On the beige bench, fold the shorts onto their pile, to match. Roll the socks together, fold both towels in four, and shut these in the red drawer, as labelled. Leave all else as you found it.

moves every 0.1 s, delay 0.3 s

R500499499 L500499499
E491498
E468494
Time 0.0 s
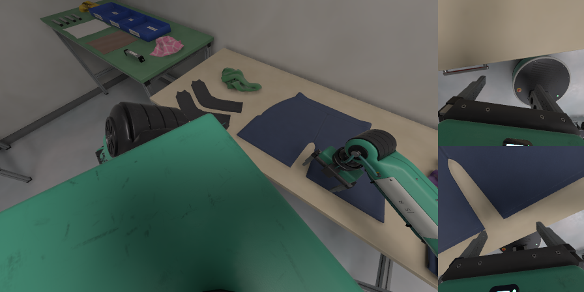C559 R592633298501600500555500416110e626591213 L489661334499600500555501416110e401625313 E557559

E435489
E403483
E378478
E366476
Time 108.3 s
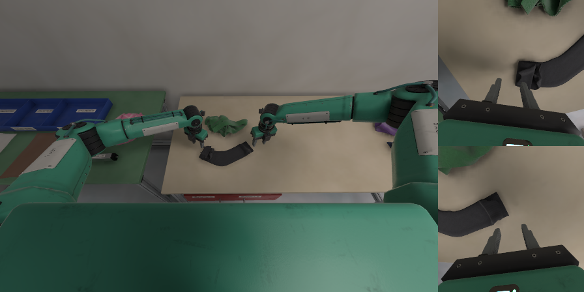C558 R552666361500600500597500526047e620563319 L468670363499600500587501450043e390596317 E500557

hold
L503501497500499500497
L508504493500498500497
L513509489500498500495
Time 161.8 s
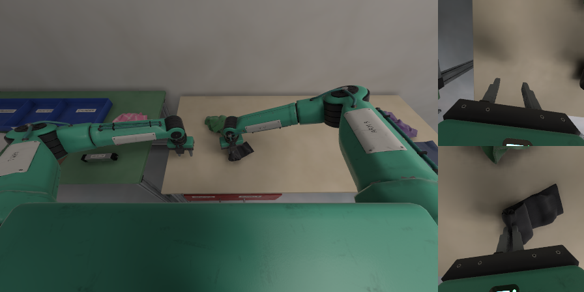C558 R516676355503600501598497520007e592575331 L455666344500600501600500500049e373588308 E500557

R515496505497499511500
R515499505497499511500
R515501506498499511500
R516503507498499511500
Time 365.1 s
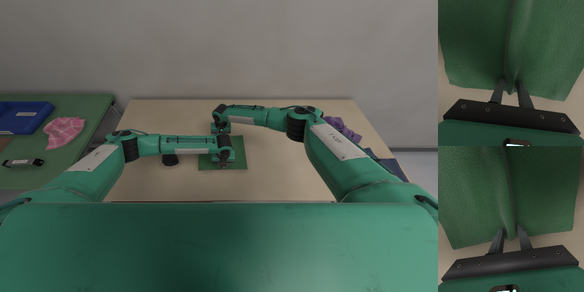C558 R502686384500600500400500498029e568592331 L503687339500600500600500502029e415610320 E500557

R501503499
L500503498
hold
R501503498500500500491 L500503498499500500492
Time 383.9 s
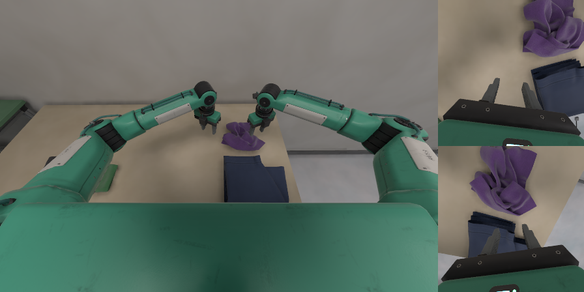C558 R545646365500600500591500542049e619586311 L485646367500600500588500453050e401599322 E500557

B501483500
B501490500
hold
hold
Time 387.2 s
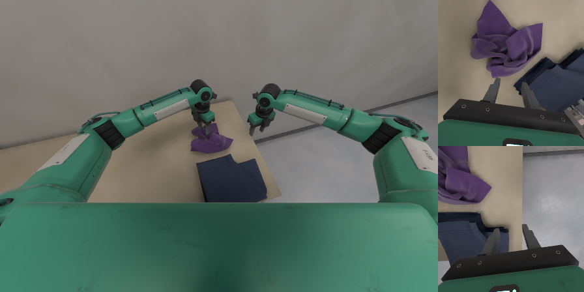C558 R545646365500600500591500542049e622586311 L478650370497599487571493430047e404597323 E500557

L491507502493516500500
L491507501493515499500
L492507500493515497500
L493508500492515496500
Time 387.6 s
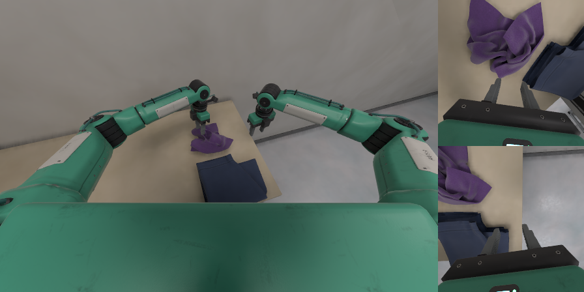C558 R546646364500600500591500542049e622586311 L473653372492597478552485416044e406596325 E500557

L493508500492514496500
L493508500492514496497
L493508499492514497500
L494508499492515497500
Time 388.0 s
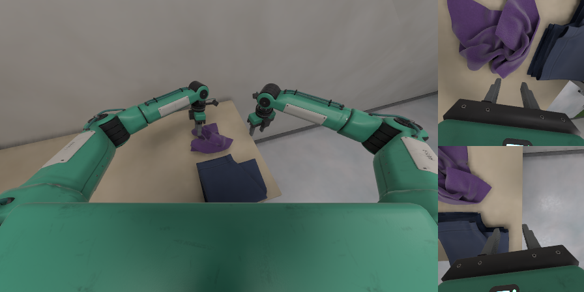C558 R546646364500600500591500542049e622586311 L469657373489594469530473408044e409596326 E500557

L494508499492515496500
L494508499492514496500
L494508499492514496500
L495508499492515496500
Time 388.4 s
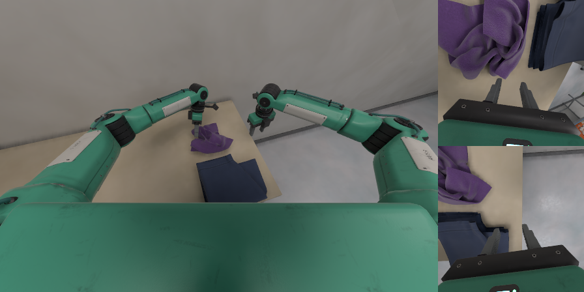C558 R545646364500600500591500542049e622586311 L466661373487590459508460409041e413596326 E500557

L496508499492515497500
L496508498492514497500
L497507498494511497500
L498505498496508498500
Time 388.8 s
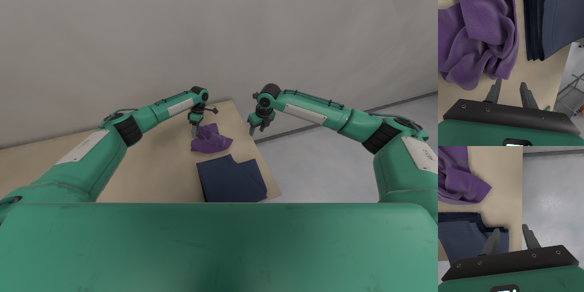C558 R546646364500600500591500542049e622586311 L464665373482585451485449416041e419597328 E500557

L498502499498504499500
hold
hold
hold
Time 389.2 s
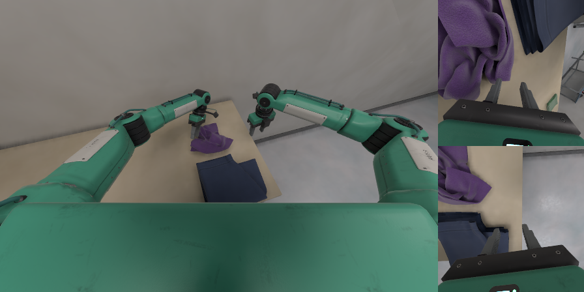C558 R545646364500600500591500542049e622586311 L463669373477581446469441425041e425598328 E500557

L501501501500500500497
L502504504
L503506506
L503508506
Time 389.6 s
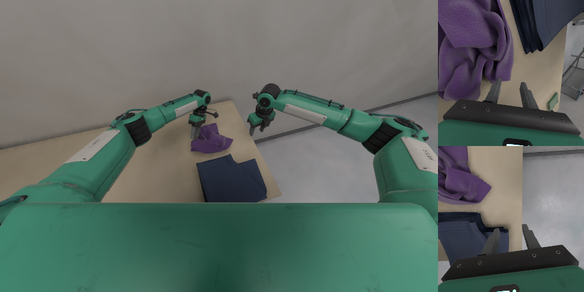C558 R545646364500600500591500542049e622586311 L463669373477581446468441426041e426598328 E500557

L502509504501500500500
L501509501501500500497
L499509499
L498508497
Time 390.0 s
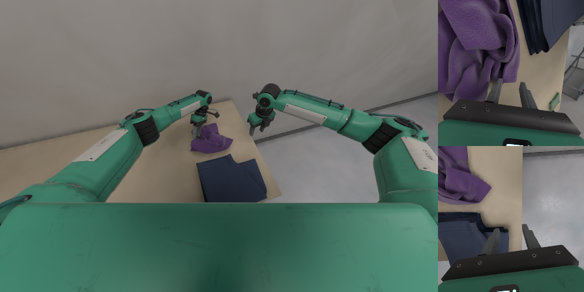C558 R545646364500600500591500542049e622586311 L464672376477581446468441426038e433598329 E500557

L497508494
L496509491
L495509490
L496508491500499500497e497501498
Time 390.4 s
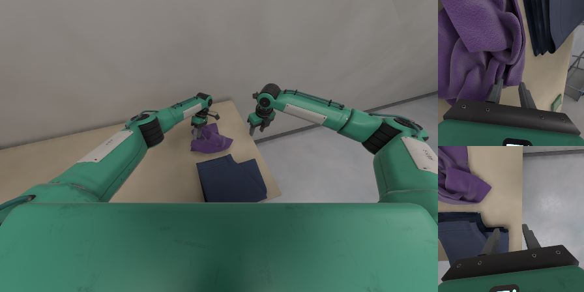C558 R545646364500600500591500542049e622586311 L464677376476581446468441426035e436599328 E500557

L497505493
L498503496
L499501497
hold
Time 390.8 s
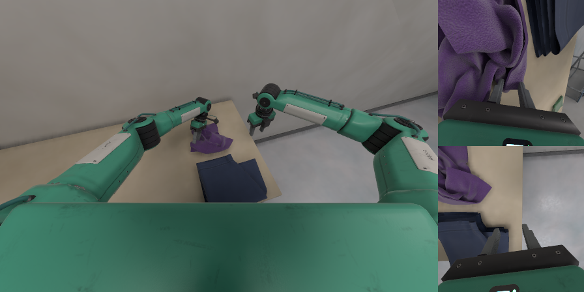C558 R545646364500600500591500542049e622586311 L463681373477581446469441426032e433601327 E500557

L499499498
hold
hold
hold
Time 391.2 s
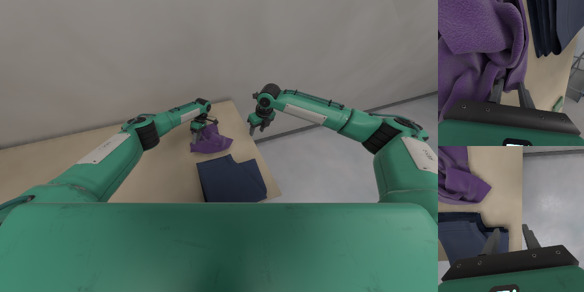C558 R545646364500600500591500542049e622586311 L462682372477581446469441426032e432601327 E500557

L499498498
hold
hold
L499499498
hold
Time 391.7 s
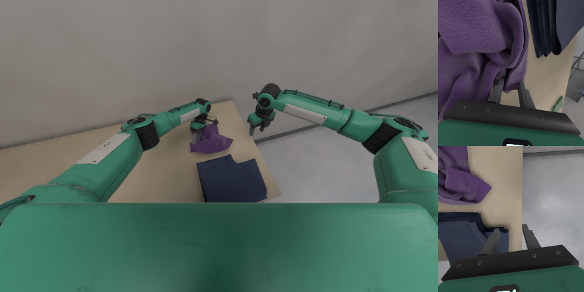C558 R545646364500600500591500542049e622586311 L462682372477581446469441426032e432601327 E500557

hold
L499500498500501500493
L499502499500501499490
L500502499500500499493
L500502499500500500491
L500501500
